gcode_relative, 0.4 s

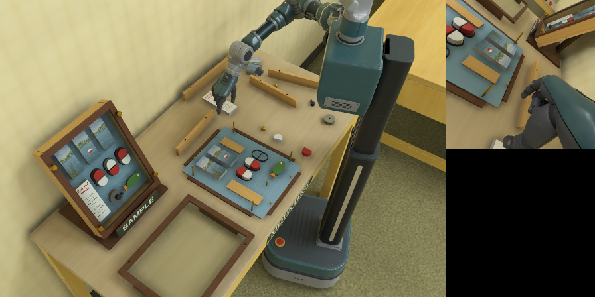R 443 -73 94, 1 0 -100, 40 92 1, 49, tips 15 3 124, 15 90 125, 6 44 74, -10 40 66, -22 39 60. Base. Camera 133 1117 1326, 17 -61 -77, -97 -26 0

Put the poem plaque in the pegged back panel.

G91 G1 X41.1 Y-69.1 Z-27.2 A0.0 B0.5 C0.0 S49.1
